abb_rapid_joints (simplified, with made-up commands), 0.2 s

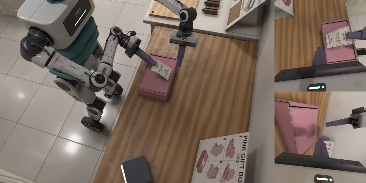R joints 54 -2 -94 99 -14 -114 0, 491 30 159, 91 -22 -36, 37 3 93, 0. L joints 78 20 -73 53 94 -79 -57, 617 80 148, 3 -42 -91, -100 -7 0, 0. Torso joints 385. Base. Camera 779 -613 1133, -27 41 -87, 92 39 -10
T_ROB_R: MoveAbsJ [54.2,-1.9,-94.1,99.1,-14.2,-114.3,-0.3], v10, fine, tool0;
T_ROB_R: g_MoveTo 0.2;
T_ROB_L: MoveAbsJ [78.0,19.7,-73.5,52.9,94.3,-78.6,-56.6], v10, fine, tool0;
T_ROB_L: g_MoveTo 0.0;
Set_torso [384.7];
Set_base [0.0,0.0,0.0];

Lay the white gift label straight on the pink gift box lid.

T_ROB_R: MoveAbsJ [54.3,-1.6,-94.2,99.5,-14.2,-114.0,-0.2], v10, fine, tool0;
T_ROB_R: g_MoveTo 0.0;
Set_base [0.1,0.0,0.0];
